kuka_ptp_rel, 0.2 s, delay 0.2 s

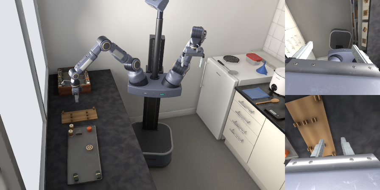R joints 39 33 -24 82 3 51 21, 324 -616 119, -1 0 -100, -99 -17 1, 47. L joints -19 15 3 60 -21 111 15, 428 208 517, 0 0 -100, 0 -100 0, 110. Torso joints 563. Base. Camera 1909 -121 1248, -83 1 -56, -2 100 5

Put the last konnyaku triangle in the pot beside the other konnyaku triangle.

R: PTP_REL {A1 -3.80, A2 6.34, A3 0.29, A4 -8.40, A5 -0.06, A6 3.74, A7 5.16}
R: GRIP(47.2)
